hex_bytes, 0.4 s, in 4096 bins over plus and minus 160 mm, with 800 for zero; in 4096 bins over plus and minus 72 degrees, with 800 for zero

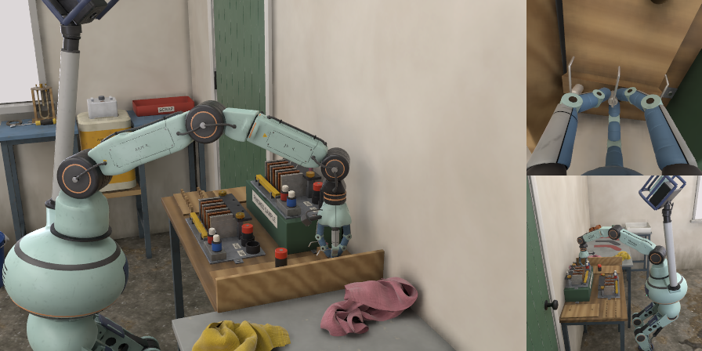R 180 737 1483, 0 100 0, 2 0 100, 9, tips 0 -14 146, 10 5 147, -11 6 146. Base. Camera 782, 0 33 94, 100 1 0

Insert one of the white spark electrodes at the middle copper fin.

80180170D800800800FFF800800800800800800800800800800800800
